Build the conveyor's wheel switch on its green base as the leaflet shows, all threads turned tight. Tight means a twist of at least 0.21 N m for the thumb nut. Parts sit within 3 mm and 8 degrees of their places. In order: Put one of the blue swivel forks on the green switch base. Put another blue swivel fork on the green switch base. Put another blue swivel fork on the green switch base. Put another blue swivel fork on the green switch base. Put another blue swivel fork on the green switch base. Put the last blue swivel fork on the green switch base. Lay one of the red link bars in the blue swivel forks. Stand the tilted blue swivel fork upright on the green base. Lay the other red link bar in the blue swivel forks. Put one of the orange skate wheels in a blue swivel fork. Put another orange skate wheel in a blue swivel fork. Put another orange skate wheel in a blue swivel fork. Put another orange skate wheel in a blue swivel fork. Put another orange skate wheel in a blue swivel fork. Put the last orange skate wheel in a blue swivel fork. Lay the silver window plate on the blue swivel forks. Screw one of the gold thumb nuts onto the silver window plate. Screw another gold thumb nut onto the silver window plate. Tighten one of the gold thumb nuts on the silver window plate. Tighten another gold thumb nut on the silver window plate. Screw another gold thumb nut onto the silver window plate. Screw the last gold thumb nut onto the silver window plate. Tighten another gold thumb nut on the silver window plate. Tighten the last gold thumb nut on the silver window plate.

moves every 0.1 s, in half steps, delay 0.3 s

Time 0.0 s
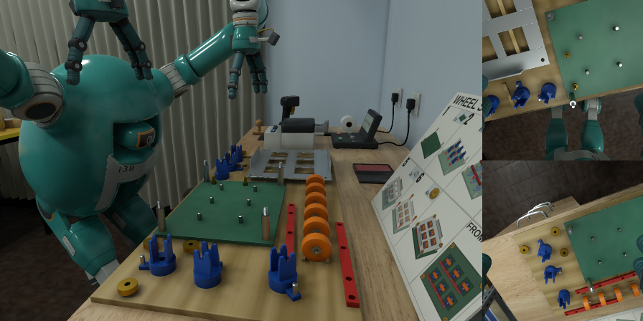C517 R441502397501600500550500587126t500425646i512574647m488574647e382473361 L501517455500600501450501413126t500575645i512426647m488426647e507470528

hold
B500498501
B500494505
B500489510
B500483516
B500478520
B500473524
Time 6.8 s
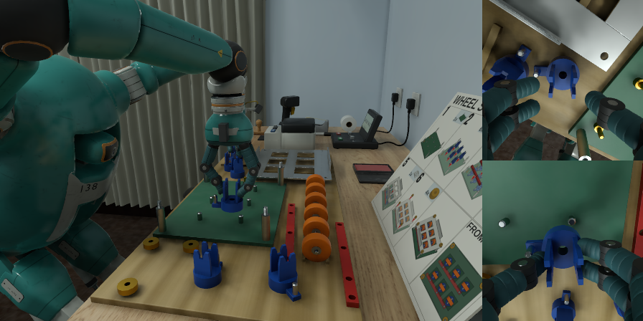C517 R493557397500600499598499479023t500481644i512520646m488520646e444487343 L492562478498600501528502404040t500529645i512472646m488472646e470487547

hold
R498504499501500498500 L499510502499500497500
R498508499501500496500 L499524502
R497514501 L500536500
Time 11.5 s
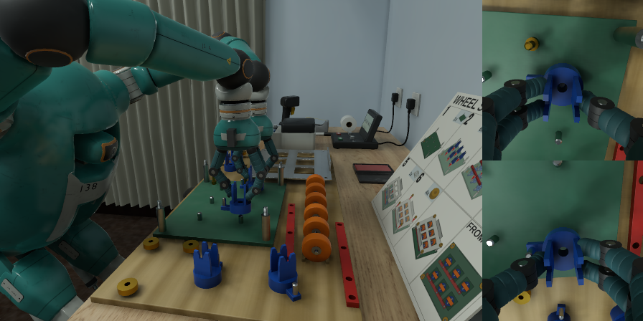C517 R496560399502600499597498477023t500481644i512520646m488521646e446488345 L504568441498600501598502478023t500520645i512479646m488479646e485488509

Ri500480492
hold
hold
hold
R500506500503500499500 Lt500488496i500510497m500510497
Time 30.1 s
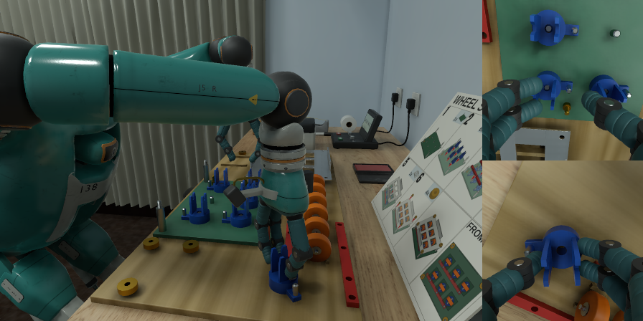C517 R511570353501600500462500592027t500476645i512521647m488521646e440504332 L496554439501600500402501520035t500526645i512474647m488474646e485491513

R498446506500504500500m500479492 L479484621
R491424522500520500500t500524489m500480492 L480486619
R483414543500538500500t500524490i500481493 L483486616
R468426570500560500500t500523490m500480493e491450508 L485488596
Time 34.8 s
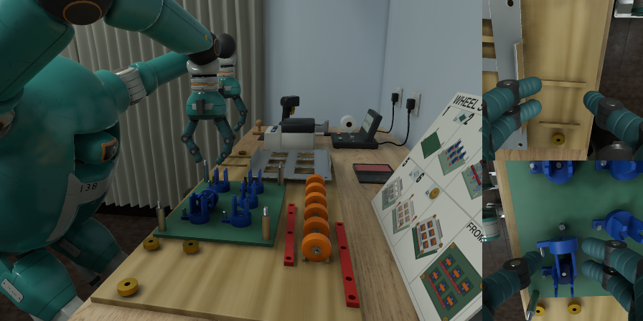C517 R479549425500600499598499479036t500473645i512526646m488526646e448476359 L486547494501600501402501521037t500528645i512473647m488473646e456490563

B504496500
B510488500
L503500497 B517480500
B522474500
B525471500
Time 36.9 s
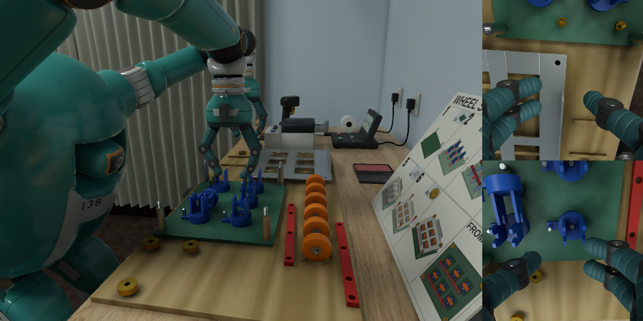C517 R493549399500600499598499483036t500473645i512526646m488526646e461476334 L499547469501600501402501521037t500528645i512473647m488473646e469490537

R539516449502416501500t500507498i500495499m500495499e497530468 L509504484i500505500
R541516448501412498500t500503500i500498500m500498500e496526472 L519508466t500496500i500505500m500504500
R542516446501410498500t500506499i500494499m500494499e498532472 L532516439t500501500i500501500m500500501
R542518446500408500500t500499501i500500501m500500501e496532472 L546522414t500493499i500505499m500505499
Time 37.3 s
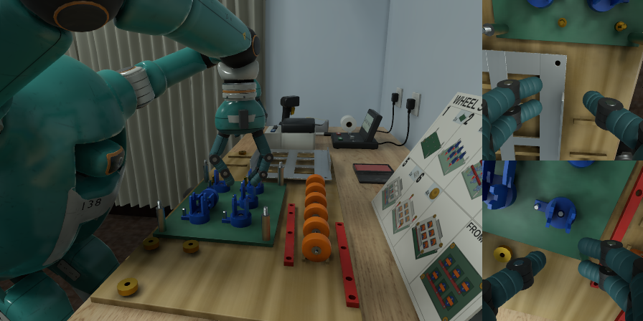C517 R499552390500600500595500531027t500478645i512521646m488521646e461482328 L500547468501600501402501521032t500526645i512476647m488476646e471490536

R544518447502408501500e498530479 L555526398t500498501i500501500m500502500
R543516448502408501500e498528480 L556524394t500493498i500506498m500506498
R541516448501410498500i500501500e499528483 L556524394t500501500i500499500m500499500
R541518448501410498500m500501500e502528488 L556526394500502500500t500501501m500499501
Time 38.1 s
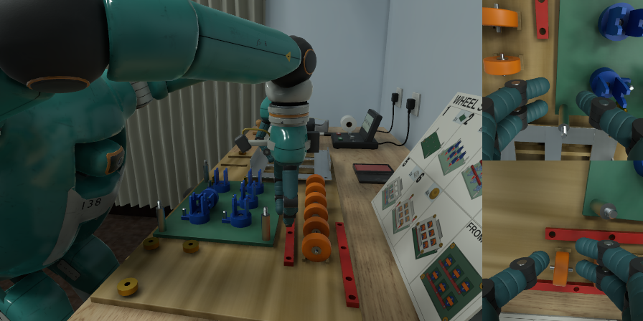C517 R517559369500600501499499600023t500479645i512520647m488520647e461494319 L520556430500600502402499522025t500521645i512480646m488479646e495494503

R541518448501410498500e510522503 L555526396
R539518449500412500500 L556526400
R538514453500418500500 L548520414
R534512458501428498500 L538516432
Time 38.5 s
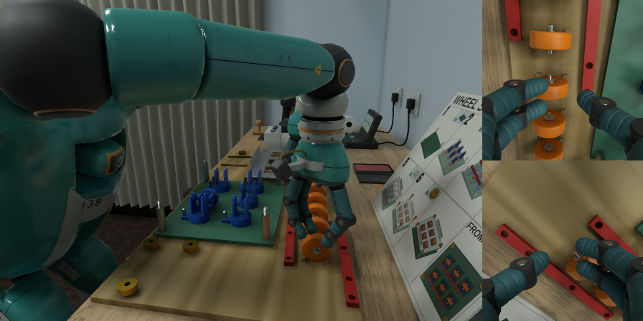C517 R526563357500600502436499577023t500479645i512520647m488520647e462499319 L533562407499600502402499522026t500522646i512479646m488478647e501499477

R523510472501448498500 L523508459
R513504485501472498500 L510502482
R506502495500488500500
hold
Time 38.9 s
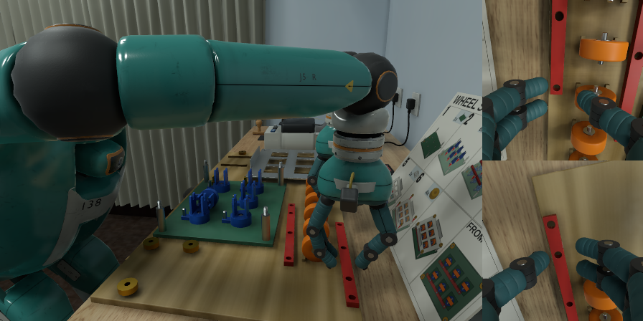C517 R534566347499600502404499527023t500479645i512520647m488520647e464505321 L542567389499600501402499522026t500522646i512479646m488478647e497506448

R499500502
hold
hold
R498508499499500497500
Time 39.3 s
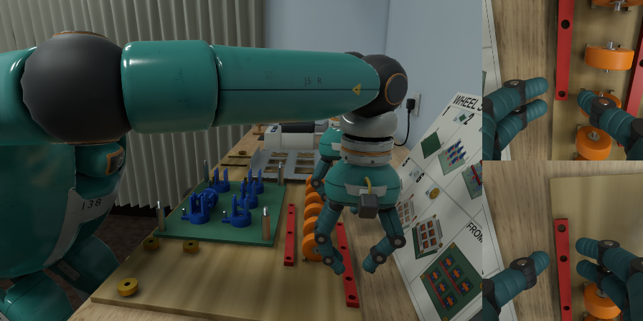C517 R535566346499600502402498522023t500479645i512520647m488520647e465506322 L543566389500600501402500522026t500522646i512479646m488478647e496506447

R496520501497500497500
R496532501
R498540499e504512501
R500542500
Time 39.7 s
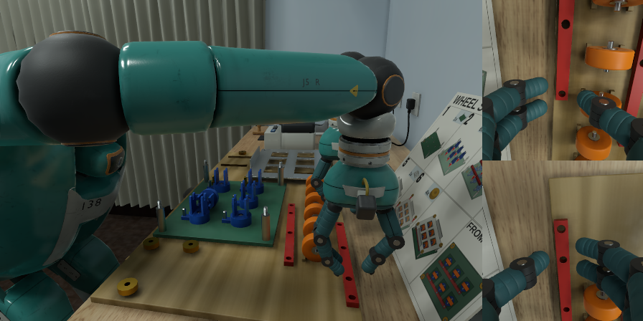C517 R534568346500600501403500522023t500479645i512520647m488520647e464506321 L543566389500600501402500522026t500522646i512479646m488478647e496506447

R500536500
R500524500
hold
Rt500504500i500495500m500495500
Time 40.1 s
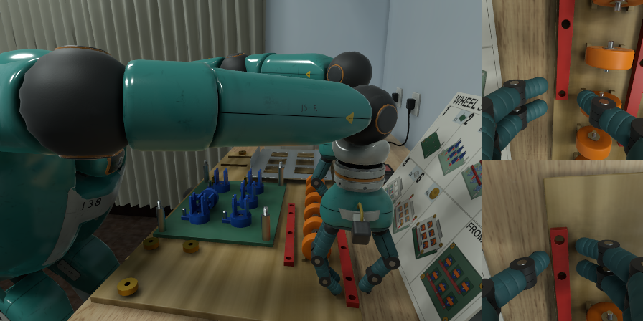C517 R534576346500600500403500522023t500479645i512520647m488520647e464509321 L543566389500600501402500522026t500522646i512479646m488478647e496506447

hold
Rt500504500
Rt500505500i500495500m500494500
Rt500505500i500494500
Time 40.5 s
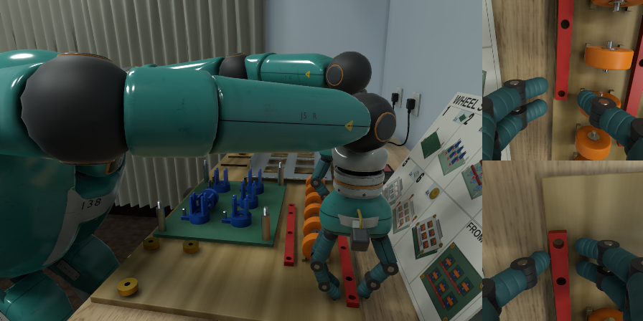C517 R534577346500600500403500522021t500481645i512519647m488519647e464510321 L542566389500600501402500522026t500522646i512479646m488478647e496506447

Rt500505500m500494499
Rt500502500i500493499m500493499
Ri500497499m500498499
Rt500505498i500494498m500496498
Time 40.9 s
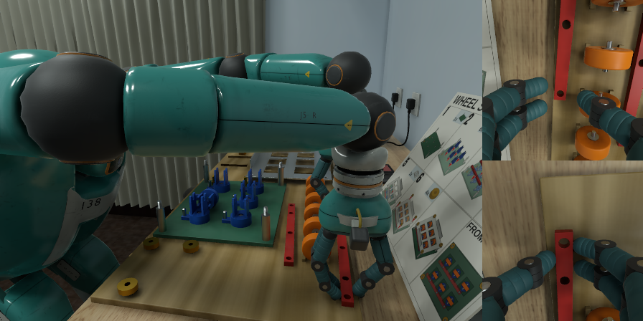C517 R534576346500600500403500522014t500486646i512518647m488516647e464510321 L542566389500600501402500522026t500522646i512479646m488478647e496506447

Rt500509496i500491497m500493497
Rt500510496i500489497m500492497
Ri500489497
Rm500491497
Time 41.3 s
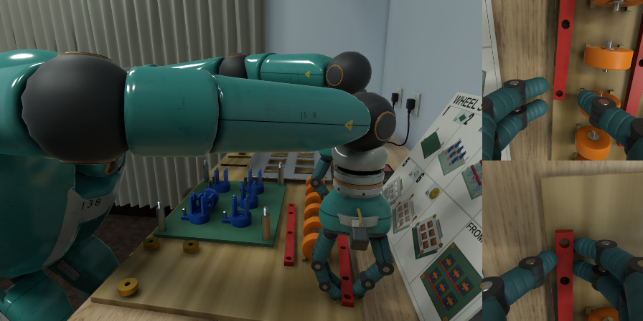C517 R534576346500600500403500522013t500487645i512518647m488516647e465510321 L542566389500600501402500522026t500522646i512479646m488478647e496506447

Ri500490497
hold
L502502501
R503506499
R503504499 L502504501496502501500
R503502499 L502506501491502501500
L502506501491500503500
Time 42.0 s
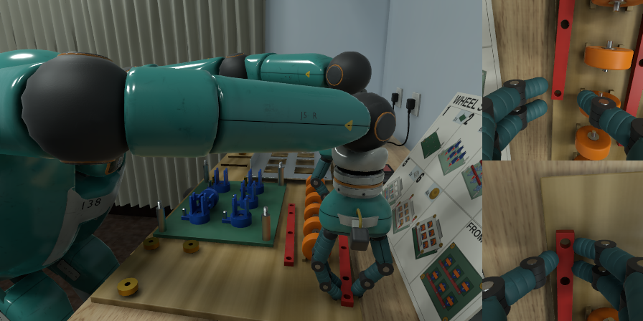C517 R534577346500600500403500522011t500488645i512517647m488516647e465510321 L542566389500600501402500522026t500522646i512479646m488478647e496506447

L500506500491500503500
R502498501497500501500 L499506502489500503500
R502490501493500502500 L499506502489500503500
R501480504489500501500 L501506503489500503500
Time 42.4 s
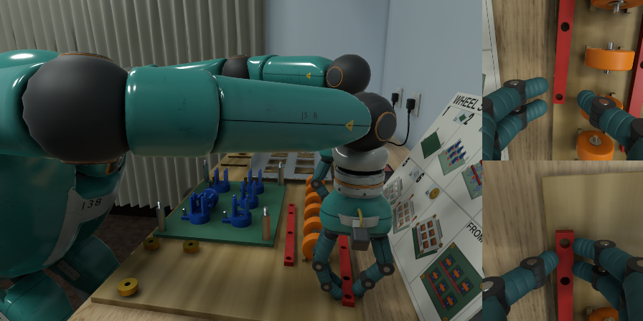C517 R534576346500600500403500522011t500488645i512516647m488516647e465510321 L543568389499600494403500523026t500522646i512479646m488478647e498507452

R502470507485500502500 L502506501489500503500
R502468507482500503500 L499506502489500503500
R504468508482500503500 L499508502489500503500
R503470509484500505500 L501506503489500503500
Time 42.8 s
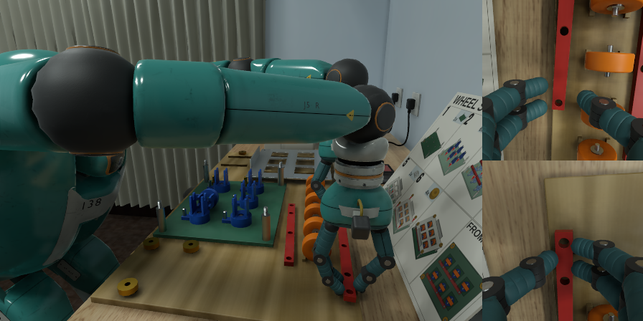C517 R534573347499600492403500522011t500487645i512516647m488515647e466507324 L543569389497599486403500523026t500522646i512479646m488478647e500509457

R503470511484500505500 L500506500489500503500
R503472516484500503500 L499506502489500503500
R505474518484500503500 L499506502491500503500
R503480516487500502500 L500504500493500502500
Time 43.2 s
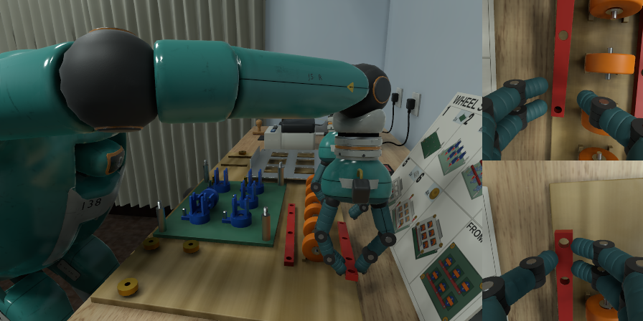C517 R535566348495598480403500523011t500487645i512516647m488515647e469504331 L542570389495597478403500523026t500522646i512479646m488478647e501511462

R501488511
R501496504497500501500
R500500500 L500500500
hold
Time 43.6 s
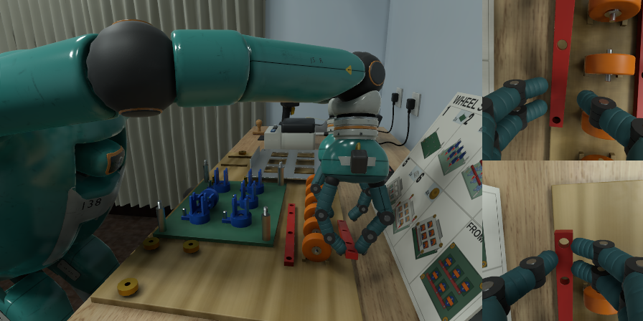C517 R535562351494596472403501523011t500487645i512516647m488515647e471502337 L542571389493596473403500523026t500522646i512479646m488478647e501512465

hold
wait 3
L498502499
hold
hold
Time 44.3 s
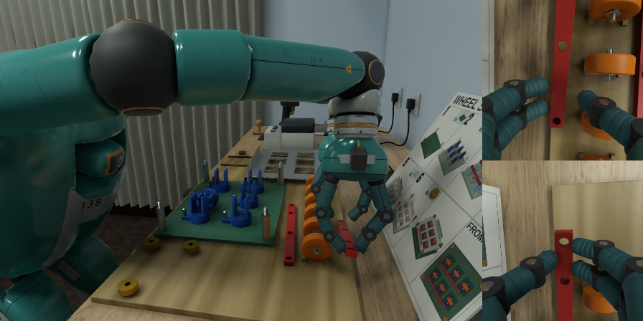C517 R535562351494596471403500523011t500487645i512516647m488515647e471502338 L542571390493596473403500523026t500522646i512479646m488478647e501512465

hold
L504508495499504502500
L505518491499506502500
L503524490500504500500
L500522494
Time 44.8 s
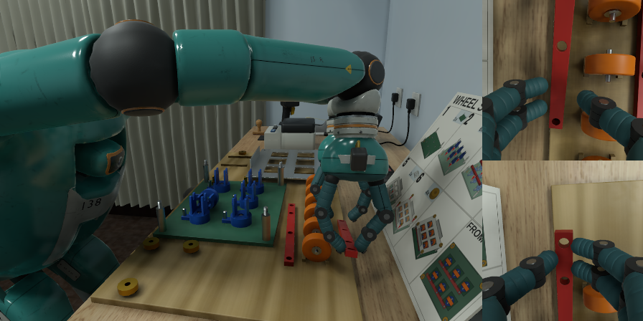C517 R535562351494596471403500523011t500487645i512516647m488515647e471502338 L542571389493596473403500523026t500522646i512479646m488478647e501513464

Rt500510496i500493498m500493498 L501514498
hold
hold
Lt500495500i500503501m500505500
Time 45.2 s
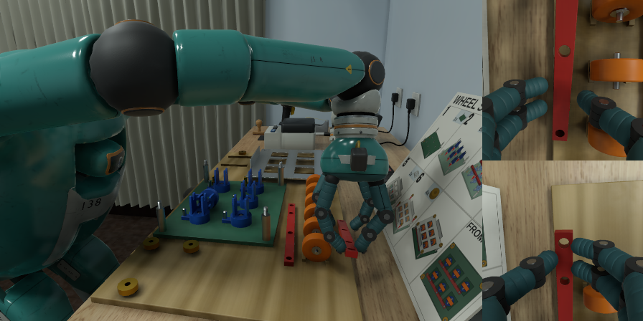C517 R535562351494596471403500523011t500487645i512516647m488515647e471502338 L543576388492596473403499526026t500522646i512479646m488478647e501515462

Lt500494500i500504501m500506500
L500500500t500494500i500505500m500506500
Lt500494500i500506500m500506500
Lt500494500i500506500m500506500
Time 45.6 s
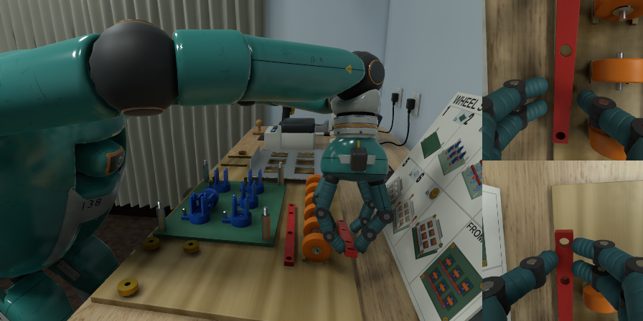C517 R535562351494596471403500523011t500487645i512516647m488515647e471502338 L543576388492596473403499525022t500520646i512480647m488480647e501515462

Lt500499500i500506500m500501500
Lt500494497i500504498m500505498
Lt500486493i500509495m500511495
Lt500479490i500515493m500517493
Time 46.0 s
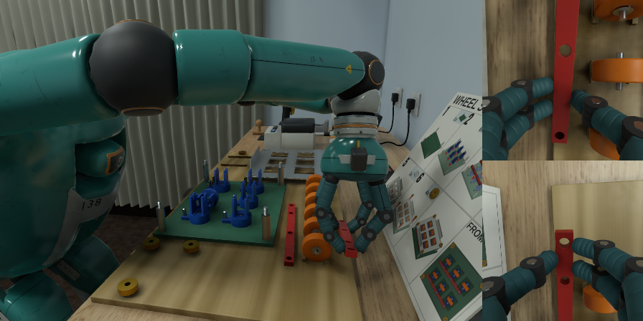C517 R535562351494596471403500523011t500487645i512516647m488515647e471502338 L543576388492596473403499525013t500515647i512485648m488485648e501515462

Lt500478489i500516493m500518492
hold
hold
Rt500505498i500496499m500496499
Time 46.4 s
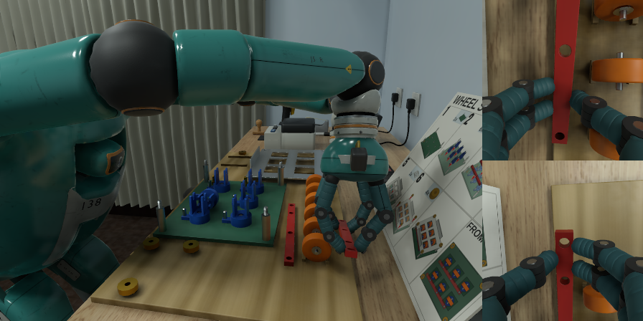C517 R535562351494596471403500523011t500487645i512516647m488515647e471502338 L543576388492596473403499525010t500514645i512486646m488486647e501515462

R501500498t500499500i500500501m500499500 Li500516493
Rt500498500i500502500m500502500
Rt500497500i500503500m500503500
Rt500497500i500504500m500504500 L500500500
Rt500492500i500506500m500506500
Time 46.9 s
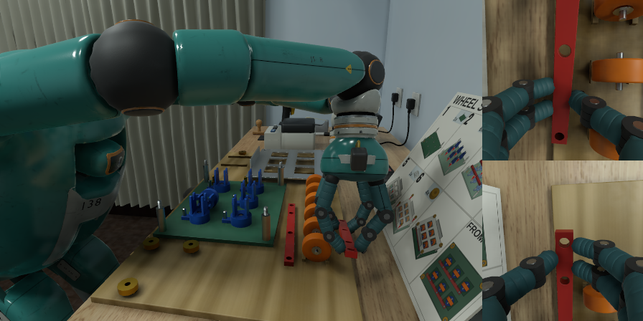C517 R535562351494596471403500522013t500486646i512517648m488516647e471502338 L543576388492596473403499525010t500513645i512486646m488486647e501515462

Ri500503499
Rm500502499
hold
Rt500499500
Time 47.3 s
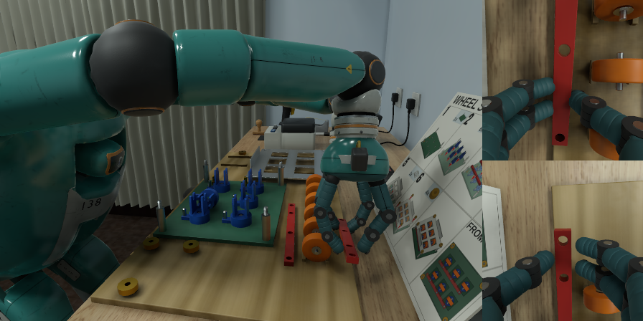C517 R535562351494596471403500523023t500481646i512521647m488521647e471502338 L543576388492596473403499525010t500513645i512486646m488486647e501515462

hold
R498500499
R499494496
R499484491
R496470486e493478489
R491456481e486470483
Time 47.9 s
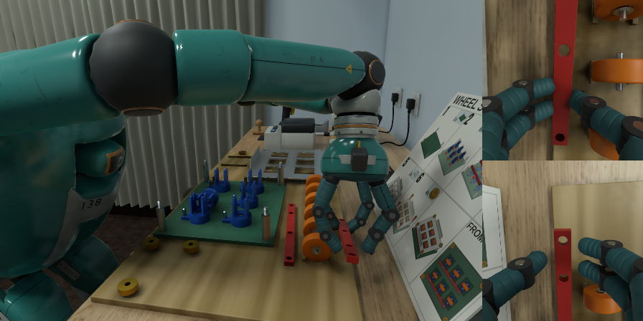C517 R535562351494595471403500523027t500477646i512522646m488522646e471502337 L543576388492596473403499525010t500513645i512486646m488486647e501515462

R475456480504500499500e476466461 L498494499503500499500
R447474481509500499500 L498482499509500499500
R417484483511500497500 L499466496516500497500
R393488479513500498500 L497454495521502494500
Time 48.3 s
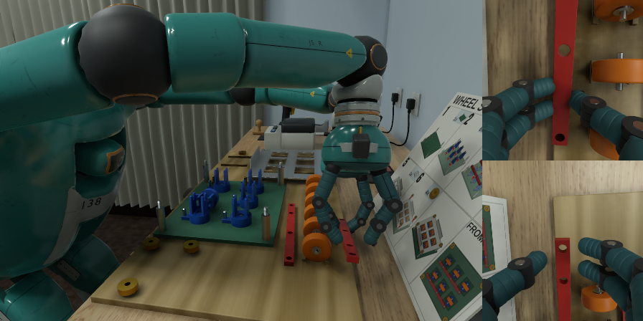C517 R534555348494596471403500522027t500477646i512522646m488522646e470498335 L543576388492596473403499525010t500513645i512486646m488486647e501515462

R379488477517500499500 L497446497524502491500
R377488479517502499500e404484405 L499442497526500491500
R376486480517502499500e396486415 L499438497523498493500
R376486480517500499500e390490424 L496430501516496495500
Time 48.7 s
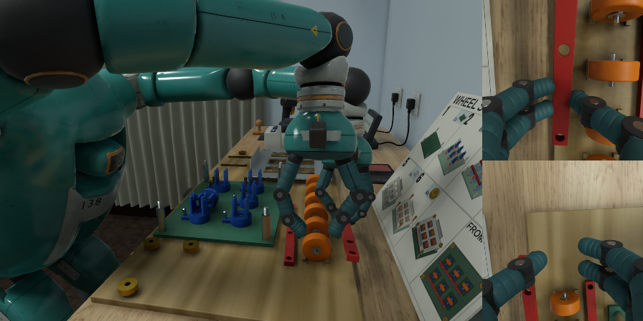C517 R515551344496598480402501522027t500477646i512522646m488522646e453492310 L543569387495599485403500526010t500513645i512486646m488486647e499508454

R381486480517500499500e385494433 L488432505509482497500
R386488481517500499500e385498445 L476446511504460499500
R407492484515500500500 L464466516501440503500
R438494489508500500500 L454486521499422502500
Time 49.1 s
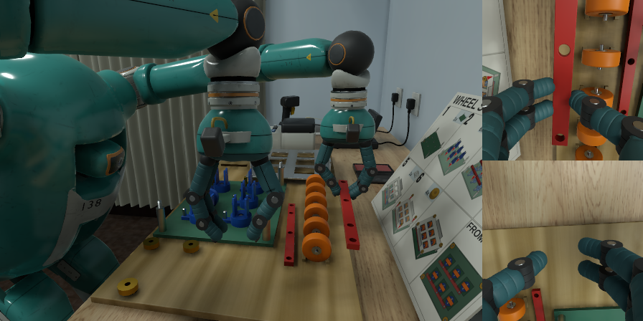C517 R488548339499600492403501522027t500477646i512522646m488522646e430490293 L542554387501600500403501523010t500513645i512486646m488486647e495499446

R468498494504500501500 L449498524500412500500
L448500526500410500500e508474557
R498500499 L446500525499410502500
L447500523499408502500
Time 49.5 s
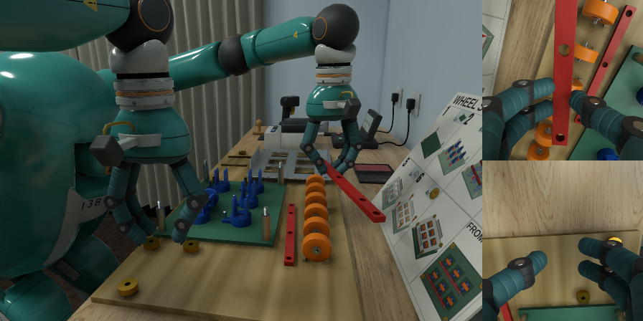C517 R471547336500600500403500522027t500477646i512522646m488522646e415490288 L535548391500600502401501483010t500513645i512486646m488486647e497495454

L447500523500408500500
L446500525500408500500
L446500525497408501500
L449500524499408502500
